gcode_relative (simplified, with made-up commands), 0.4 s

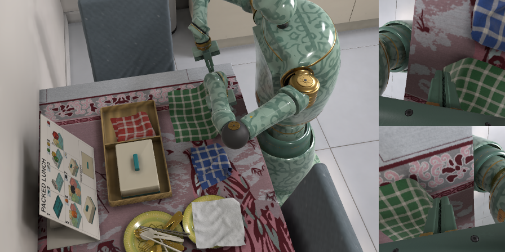R 326 -168 127, -21 23 -95, -98 0 22, 2. L 325 98 126, -22 0 -98, 98 1 -22, 2. Base. Camera 675 1277 1629, -10 -61 -79, -98 19 -1

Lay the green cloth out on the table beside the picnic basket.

T1 G91 G1 X40.5 Y-3.3 Z-12.3 A-0.8 B2.3 C0.1 S1.0
T2 G91 G1 X44.0 Y-0.1 Z-12.4 A0.1 B2.3 C-0.1 S0.0
